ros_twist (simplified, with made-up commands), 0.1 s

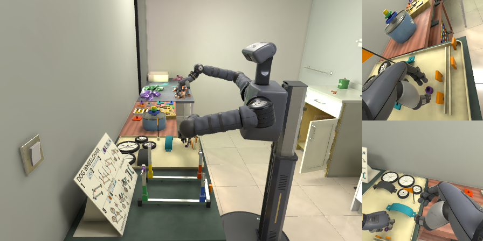R 510 -331 1126, -5 50 -87, 100 9 0, 27, tips 15 25 125, 24 68 125, 6 67 125, -10 40 66, -22 39 60. L 455 -169 840, 0 0 -100, -68 73 0, 26, tips 15 -27 125, 24 -67 126, 6 -68 125, -10 -40 66, -21 -40 60. Base. Camera 253 1254 1523, 16 -93 -35, -99 -17 1

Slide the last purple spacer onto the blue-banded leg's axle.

right_twist: {linear: {x: 0.000, y: 0.000, z: 0.000}, angular: {x: 0.00, y: 0.00, z: 0.00}}
right_gripper: {position: 0.028}
right_thumb: {thumb_x: 0.000, thumb_y: 0.000, thumb_z: 0.000}
right_index: {index_x: 0.000, index_y: 0.000, index_z: 0.000}
right_middle: {middle_x: 0.000, middle_y: 0.000, middle_z: 0.000}
right_ring: {ring_x: 0.000, ring_y: 0.000, ring_z: 0.000}
right_little: {little_x: 0.000, little_y: 0.000, little_z: 0.000}
left_twist: {linear: {x: 0.000, y: -0.001, z: -0.048}, angular: {x: 0.00, y: 0.00, z: 0.00}}
left_gripper: {position: 0.026}
left_thumb: {thumb_x: 0.000, thumb_y: 0.000, thumb_z: 0.000}
left_index: {index_x: 0.000, index_y: 0.000, index_z: 0.000}
left_middle: {middle_x: 0.000, middle_y: 0.000, middle_z: 0.000}
left_ring: {ring_x: 0.000, ring_y: 0.000, ring_z: 0.000}
left_little: {little_x: 0.000, little_y: 0.000, little_z: 0.000}
cmd_vel: {linear: {x: 0.000, y: 0.000}, angular: {z: 0.00}}
